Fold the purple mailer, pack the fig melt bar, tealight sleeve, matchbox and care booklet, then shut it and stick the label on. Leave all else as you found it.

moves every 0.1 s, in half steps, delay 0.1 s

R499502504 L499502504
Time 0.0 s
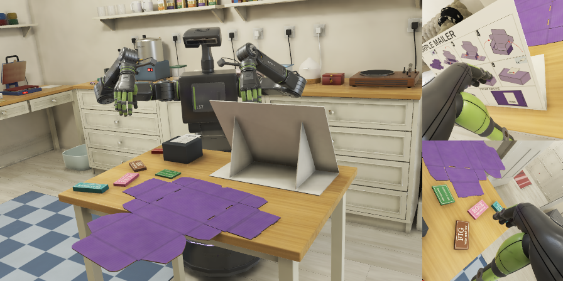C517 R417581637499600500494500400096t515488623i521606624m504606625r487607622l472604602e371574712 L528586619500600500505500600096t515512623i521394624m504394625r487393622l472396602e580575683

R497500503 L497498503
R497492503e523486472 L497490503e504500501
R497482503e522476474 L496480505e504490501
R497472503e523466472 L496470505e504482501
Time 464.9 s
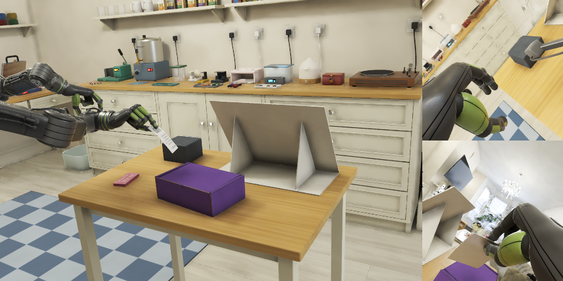C517 R446584571580557481556418487000t515540623i517551625m506545566r490541558l478541553e394563512 L381579618517598512419521445047t515484624i523422625m506422626r491460566l479461560e287554640

B501469530
B502474525
B502479520
B501484516
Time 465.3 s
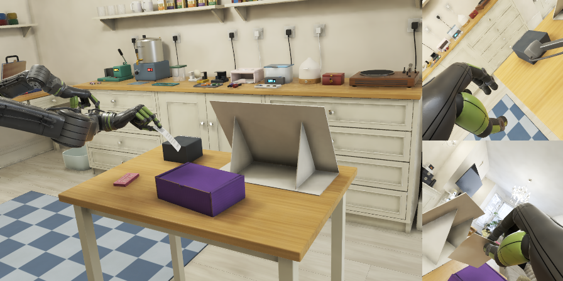C517 R449585575581557489557418493000t515540623i517551625m506545566r490541558l478541553e403563508 L380580616516598513425521437047t515484624i523422625m506422626r491460566l479461560e285554627

B500488512
B499492507
B499496503
B501493500
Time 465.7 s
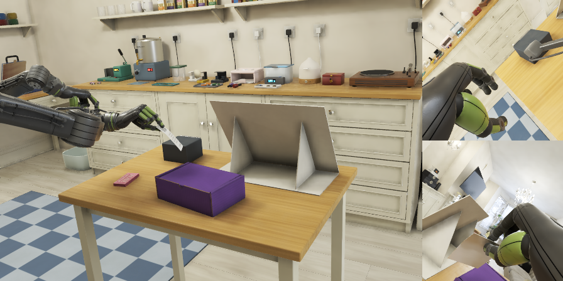C517 R451585576581557492557418494000t515540623i517551625m506545566r490541558l478541553e408563506 L380580614515598514427521435047t515484624i523422625m506422626r491460566l479461560e286554622

B505483498
B510471496
B515460494
B519452491
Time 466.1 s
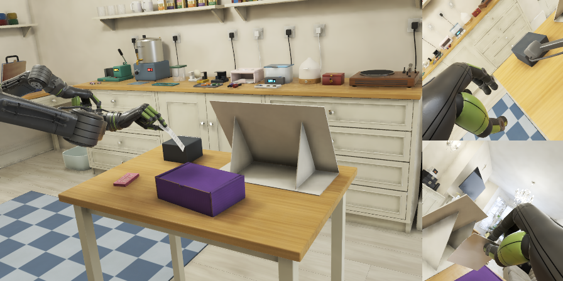C517 R455584572582557491557418494000t515540623i517551625m506545566r490541558l478541553e414563502 L385580610516598514427521435047t515484624i523422625m506422626r491460566l479461560e293554619

B522446491
B524442491
B524441491
B522442491
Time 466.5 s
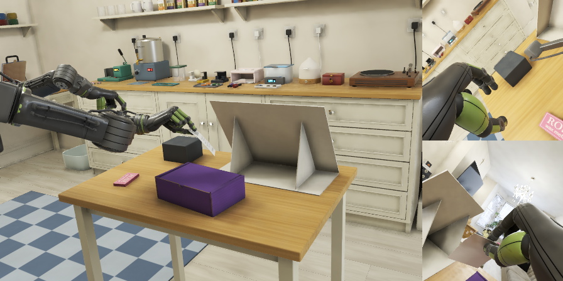C517 R481585556581557489557418493000t515540623i517551625m506545566r490541558l478541553e437563488 L412580596516598513425521437047t515484624i523422625m506422626r491460566l479461560e318554608

B521445491
B520450492
B517457493
B513466495
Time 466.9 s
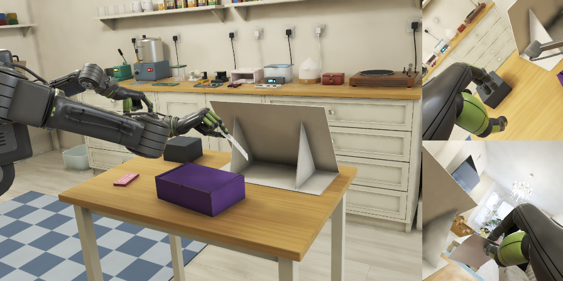C517 R506585539581557487557418491000t515540623i517551625m506545566r490541558l478541553e460563473 L437580581516598513423521439047t515484624i523422625m506422626r491460566l479461560e344554596

B509477496
B505489498
hold
hold
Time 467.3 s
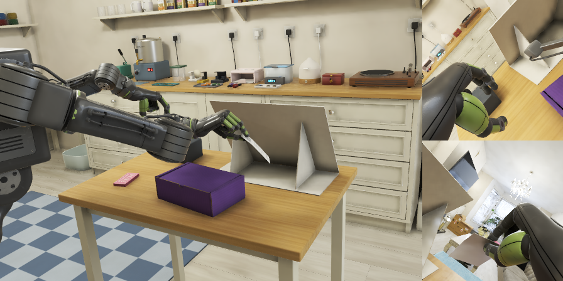C517 R517585531581558486557418490000t515540623i517551625m506545566r490541558l478541553e470563466 L450580574516598513423521440047t515484624i523422625m506422626r491460566l479461560e355554590

hold
hold
hold
Rt501504499
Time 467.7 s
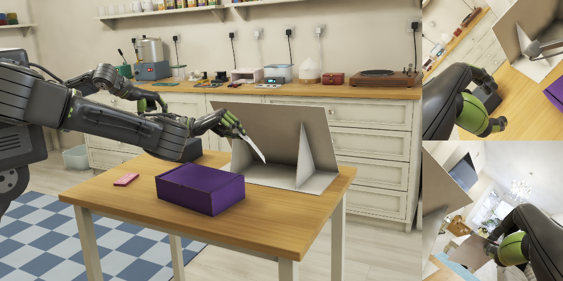C517 R516585533581557486556418490000t515540623i517551625m506545566r490541558l478541553e469563466 L448580576517598513423521440047t515484624i523422625m506422626r491460566l479461560e355554590

hold
hold
R496498499500498500500 L497500497500502500500i500501500
R488500495500490500500 L501516493500510503500
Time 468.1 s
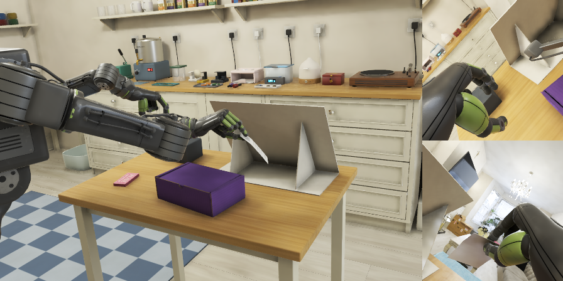C517 R516585532581557486557418490000t515539624i517551625m506545566r490541558l478541553e470563466 L449580575516598513423521440047t515484624i523422625m506422626r491460566l479461560e355554590

R480502493500482500500 L506534487499520507500t500499500i501500500m500501499
R472504492500474500500 L503550484498528512500t500494500i500502500m500503499l500500499
R467506493500470500500 L496558489500534513500t500499500i500500501m500501500l499500500
R465506492500468500500 L483560496498536512500t500495500i499503500m500503500l500500499
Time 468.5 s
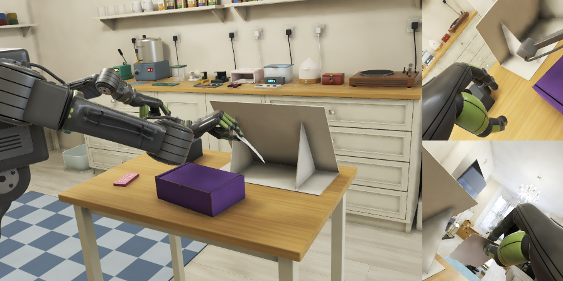C517 R512586532582557496557418498000t515539624i517551625m506545566r490541558l478541553e472564460 L449587573513599510414516451044t515482624i524423625m506423625r491460566l479461559e354555590

R465504494500468500500 L472558502498536512500t500501500i500501500m500499500l500500501
R465504494501468498500e518494457 L469548508498536512500t500495499i500503499m500502499l501500500
R467506493501468498500e516490459 L475538508498536512500t500501500i500501500m500499500
R467506493500468500500 L490526499500534513500t500495500i500503500m500503500
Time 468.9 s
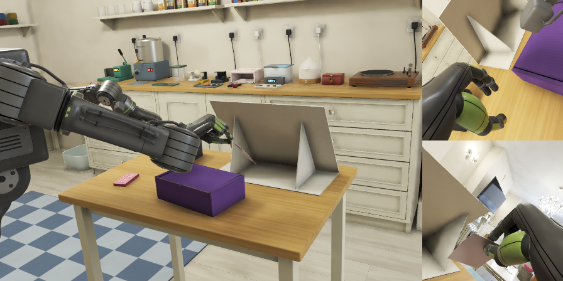C517 R505587532580557516556418511000t515539624i517551625m506545566r490541558l478541553e476564449 L444600573506600506403507476040t515480624i524425625m506425625r490460566l479461560e345556591

R467504493500468500500 L505518491500534513500t500500501
R468506491500468500500 L521512484501536514500t500496500m500502500
R467506493500468500500 L535504477501536514500t500501500i500501500m500502501
R467506493500468500500 L546502470501534514500i500501500
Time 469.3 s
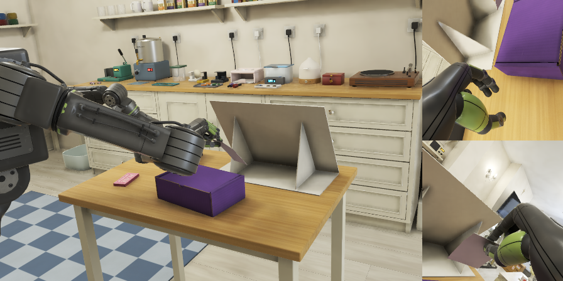C517 R497589532574557535551418525000t515539624i517551625m506545566r490541558l478541553e479562440 L444605573498600505400497503035t515477625i524428625m506427625r490460566l479461559e348553592

R468506494500468500500e512482461 L555500465501534514500t499500500i501500500m500499500
R468504494500468500500e511480465 L563498462500536516500t500494499i500502500m500501499
R468504494500468500500e508482465 L568494460500534516500t500499500i500501500m500501500
R471504494500472500500e506486468 L561494462500530513500t501496499i499503499m500504499
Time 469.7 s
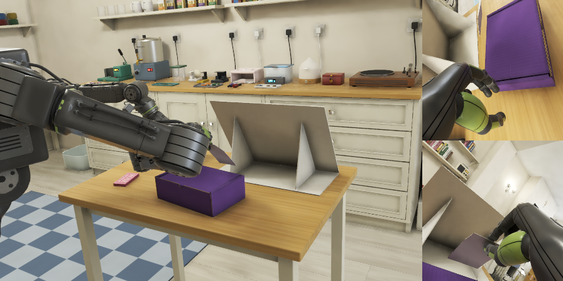C517 R490590532564557552544418536000t515539624i517551625m506545566r490541558l478541553e481559431 L456605566488599507405486529033t515476624i524429625m506428625r490460566l479461559e366552588

R475502495502478501500e504488477 L548496467499524510500t500502500i500501500m500502500
R484500497502488501500 L524496484500514506500
R493498499500494500500 L507496495
hold
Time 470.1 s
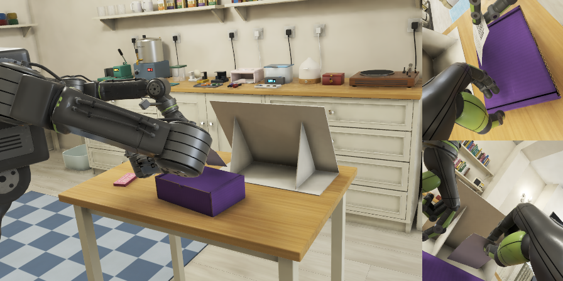C517 R485591531554557562538418543000t515539624i517551625m506545566r490541558l478541553e481557426 L467605559481598509413479545029t515475624i524431625m506431625r490460566l479461559e382550581

hold
R499498502
hold
R497500500503504503500
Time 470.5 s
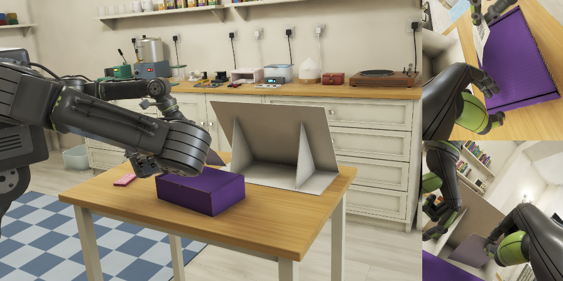C517 R485591531553557562538418543000t515539624i517551625m506545566r490541558l478541553e482557426 L466605559481598510413479545030t515476624i524431625m506431625r490460566l479461559e382550581

R492506504507510504500
R489514504510514503500
R490518502509510502500
R491522498506506502500
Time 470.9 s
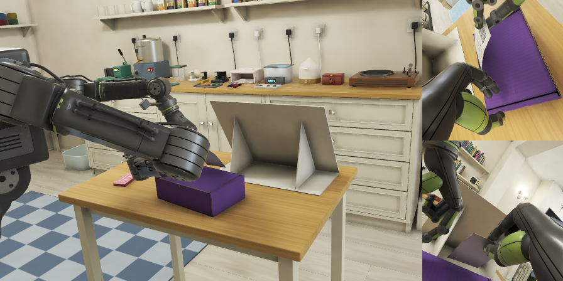C517 R484593532556556561542417537000t515539624i517551625m506545566r490541558l478541553e480561429 L467605559481598510413479545030t515476624i524431625m506431625r490460566l479461559e382550581

R492526494504502501500
R491526489505502497500
R488524487505500494500
R486524486504500495500e493514502 L509498489
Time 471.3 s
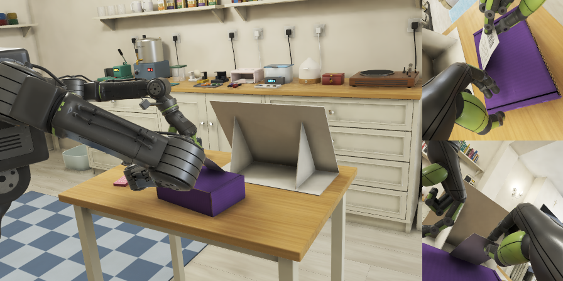C517 R482599531558553562543416532000t515539624i517551625m506545566r490541558l478541553e477566430 L466605559481598510413479545030t515476624i524431625m506431625r490460566l479461559e382550581

R486524486504500495500e492514504 L529500472
R488526487504500495500e490516502 L544502456
R490526487505500497500e489518501 L551502452501498498500
R489528488505500497500e489518504 L552504450
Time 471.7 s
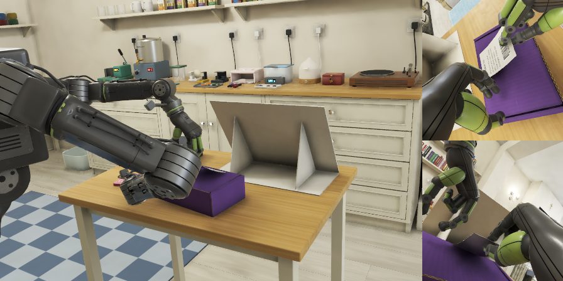C517 R480604528560549564540413530000t515539624i517551625m506545566r490541558l478541553e475569430 L472605554481598509413479545030t515476624i524431625m506431625r490460566l479461559e388550577

R491526489 L551504452
R492520494501500498500 L542510459
R496510499 L526520472
L512526486
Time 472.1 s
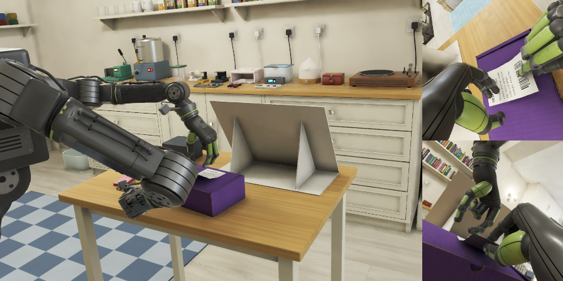C517 R478610526560546565538412527000t515539624i517551625m506545566r490541558l478541553e473572430 L483607544481598510413479544030t515476624i524431625m506431625r490460566l479461559e398550567

L501524496
L497516500
hold
L494508500
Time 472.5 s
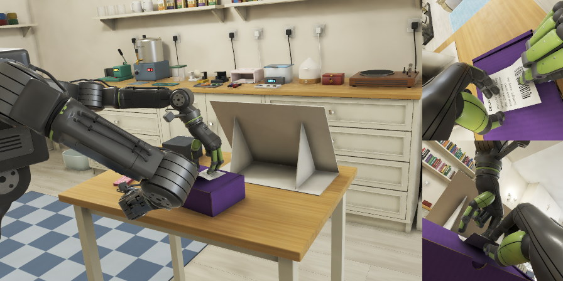C517 R478610526560546565538412527000t515539624i517551625m506545566r490541558l478541553e473573430 L486612542482598510413480544029t515476624i524432625m506431625r490460566l479461559e400552563

Li500497501
hold
hold
Li501495501
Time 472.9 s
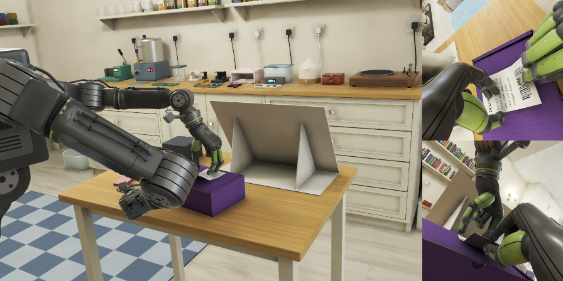C517 R478610526560546565538412527000t515539624i517551625m506545566r490541558l478541553e473573430 L486612542482598510413480544029t515476624i523433625m506431625r490460566l479461559e400553563

R496494502
R495492503 Lm501499501
Li501494501
hold
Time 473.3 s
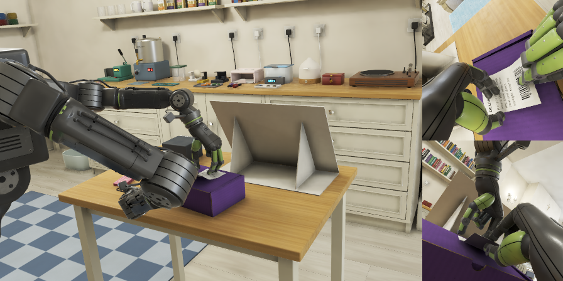C517 R478610526560546565538412527000t515539624i517551625m506545566r490541558l478541553e473573430 L486612542482598510413480544029t515476624i524433625m506431625r490460566l479461559e400553563

Li500493502
hold
R496496502t501503499i500497499
R497492503t500501500i500499500 Li501492502m500499501
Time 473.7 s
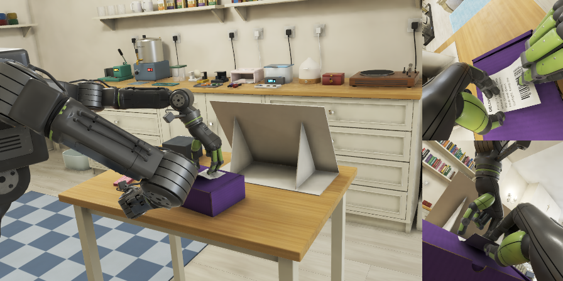C517 R478610526560546565538412527000t514539624i517551625m506545566r490541558l478541553e473573430 L486612542482598510413480544029t515476624i523433625m507431625r490460566l479461559e400553563

R499490504t500498500i500502500 Li501492501
R499492502t501496500i500504500
Rt501493500i499509500m500500501r500500501l500500501 Li501491501m499499500
Rt502492500i499509500m500498503r500498503l500499504
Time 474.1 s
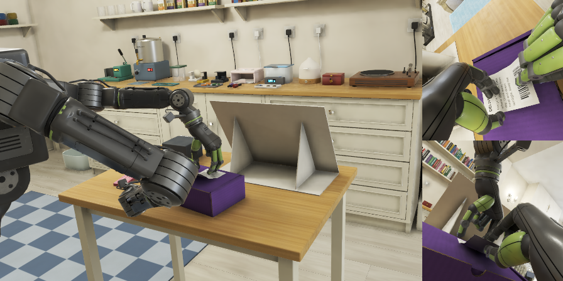C517 R478609527560546565538412527000t513534624i517555625m506545566r490541558l478541553e473572430 L486612542483598510413480545030t515476624i523432625m507431626r490460566l479461559e400553563

Rt503493500m500499505r500498503
Rt503495500m500501504r500498503l500500503 Li501492501
Ri499502500m500501504r500500502l500500502 Li501492501
R494494495r500500502
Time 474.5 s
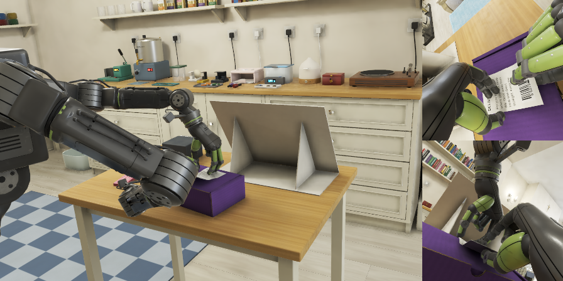C517 R478609527560546565538412527010t515527624i516561625m506544571r490539562l478540557e473572430 L486612542482598510413480545030t515476624i524431625m506430625r490460566l479461559e400553563

R489492491r500500502
R486492488t501501500m500500502r500500502l501500501
R485492487t501502500r500501503l501499502
R486492486t500503500
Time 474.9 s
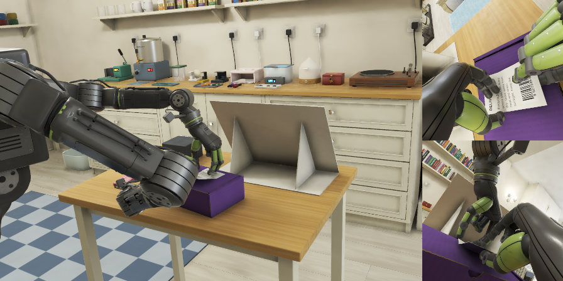C517 R477607526560546565538412527012t516526624i515562625m506544573r490539564l478540558e473572429 L486612542482598509413480545031t515476624i524430625m506431625r490460566l479461559e400553563

R488492487t500504500
Rt499504500m500499500
hold
Rt499503500 Lm501500500
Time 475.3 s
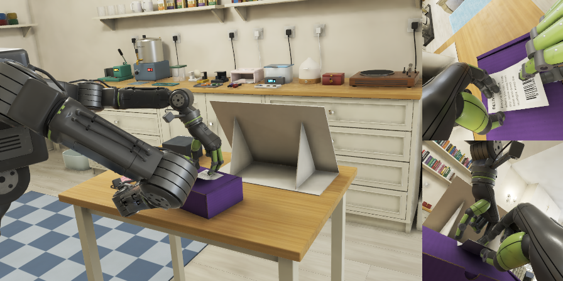C517 R475606524560546565538412527008t516530625i515562625m506544574r491540566l479539560e473572428 L486612542483598509413480545031t515476624i524429625m506430625r490460566l479461559e400553563

Li500495501
Rt499501500 Li500495502
hold
Li499495501
Li499495501
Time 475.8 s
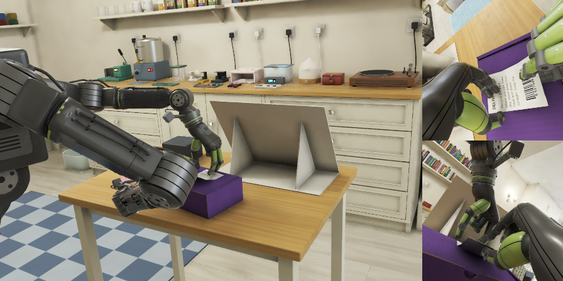C517 R475607523560546565538412527006t515532625i515562625m507543574r491540566l479539560e473572427 L486611542483598509413480545031t515476624i524430626m507430625r490460566l479461559e400553563

hold
Li500496501
R499498502
hold
R503484490 Li500496500
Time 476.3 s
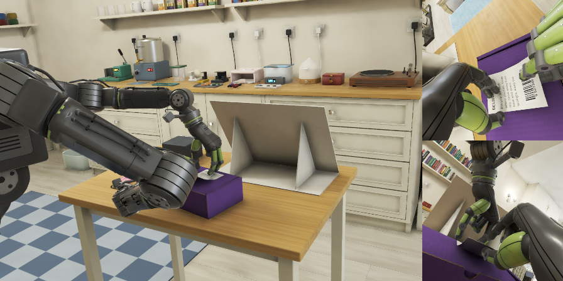C517 R476607523560546565538412527006t515532625i515562625m507543574r491540566l479539560e473572427 L486611542483598509413481545031t515476624i524430626m507430625r490460566l479461559e400553563

R508462475t500498500i500501501e515474473
R524450462495502503500e525454455
R542448457485502508500t500498500i500502500e526438441 Lm499500500
R559450455477504515500t500498500i500502500e525424433 L494498508
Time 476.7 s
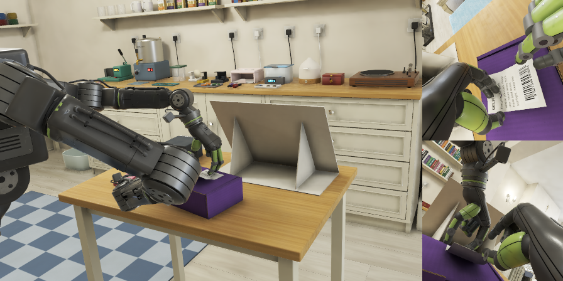C517 R478600519560548564539413528008t515530625i515563626m507543574r491540566l479539560e476566422 L486612542483598509413480545031t515476624i524430625m507430625r490460566l479461559e400553563

R569452456472504518500t500499500i499501500 L494488508i500497501
R570452460469504521500t500497500i499503500 L495476503
R565450463471504522500t500499500i500501500 L496468499i500502500e502480507
R560448469472504524500t500496500i500504500 L496474499i500504499
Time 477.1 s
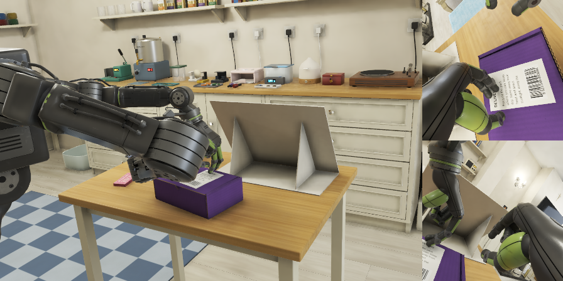C517 R493591509554567551551426544011t515528625i515565626m507543574r491540566l479539560e480549407 L486610543482598510413479544033t515476624i524427626m506430625r490460566l479461559e400551564

R555450478472504524500t500499500i500501500 L494488500
R545452493472502527500t501496500i500505500 L483498486
R529456509476502529500t501500500i500501500 L467500467
R506468521479502532500t500495500i500505500e517450527 L466508466
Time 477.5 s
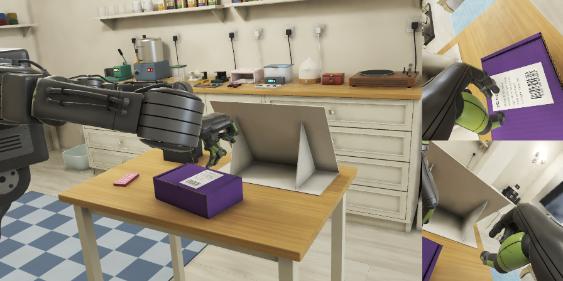C517 R506582503541585533564447555015t515525625i515568626m507543574r491540566l479539560e481535399 L484607541482598510413479544031t515476624i524430625m506430625r490460566l479461559e399550566

R485484524480500530500t500499500i500501500 L475520477
R482498509481502526500t500495500i500505500 L486526488
R490506487480504520500 L494524495
R497506482487504512500 L498514499
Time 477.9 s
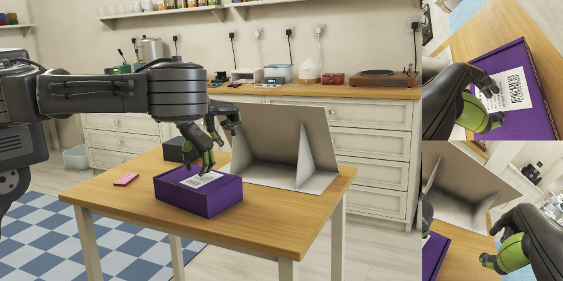C517 R505578506521596519574471561020t515522625i515572626m507543574r491540566l479539560e484526406 L479611536482598510413479544031t515476624i524431625m506430625r490460566l479461559e396553568

L497504500
Lm501499500
hold
L496502502i500498501
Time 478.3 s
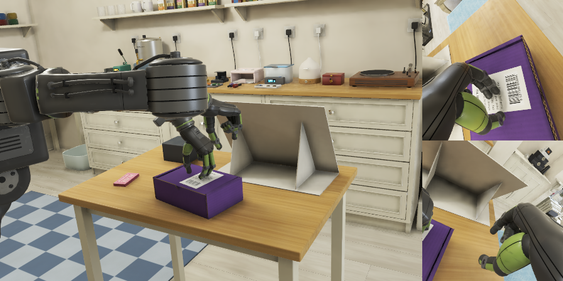C517 R504579504516598514576479561024t515519625i515575626m506543574r491540566l479539560e484525406 L480612536482598510413480544029t515476624i523432625m506432625r490460566l479461559e396554567

L496494502i501497501
L496484502m500498501
R497498500 L497474500m500500501
L497470500i499500500
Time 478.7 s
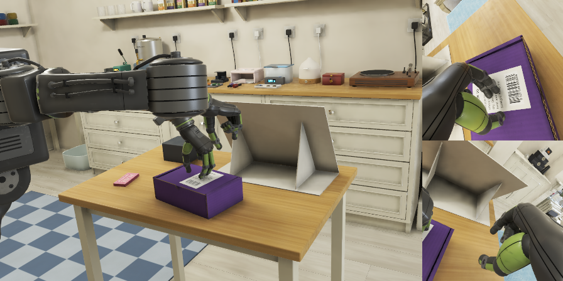C517 R504579504516598513576479561024t515519625i515575626m506543574r491540566l479539560e484525406 L479611536482598510413479544031t515476624i524430626m507430625r490460566l479461559e396553568

L497478500i499501500
L496490499
R497498500 L483496486
L466498466e488500511
